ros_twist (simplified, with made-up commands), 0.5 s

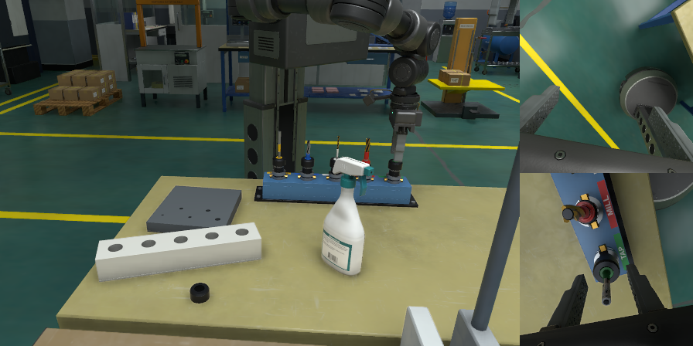R 431 -53 137, 0 0 -100, -67 74 0, 48. L 376 510 441, 0 0 -100, 0 -100 0, 110. Base. Camera 991 -936 503, -72 56 -39, 61 79 0

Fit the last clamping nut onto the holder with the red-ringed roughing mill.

right_twist: {linear: {x: 0.003, y: -0.059, z: 0.147}, angular: {x: 0.00, y: -0.01, z: 0.83}}
right_gripper: {position: 0.048}
left_twist: {linear: {x: 0.000, y: 0.000, z: 0.000}, angular: {x: 0.00, y: 0.00, z: 0.00}}
left_gripper: {position: 0.110}
cmd_vel: {linear: {x: 0.000, y: 0.000}, angular: {z: 0.000}}
